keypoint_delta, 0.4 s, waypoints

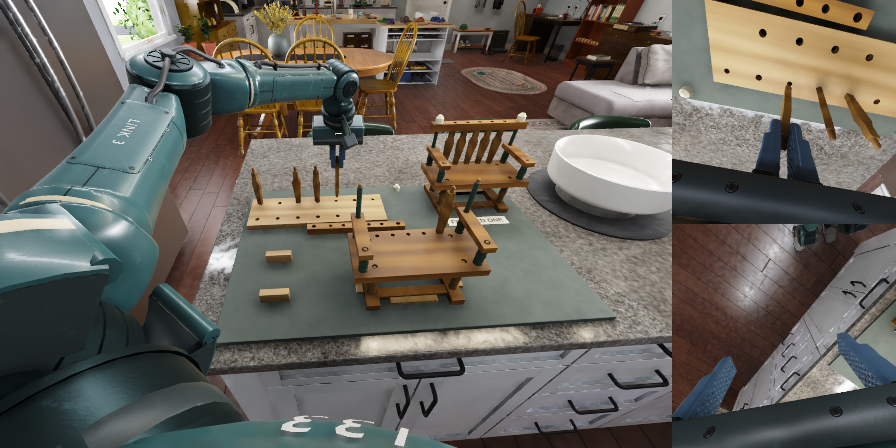R 450 93 -30, 0 100 0, -81 0 59, 110. L 3 351 641, -1 96 26, -100 0 -4, 8. Base. Head 36 41. Camera 500, 0 65 76, 100 0 0

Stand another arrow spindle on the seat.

R500500500 L538434442537500501517500482 B500500500
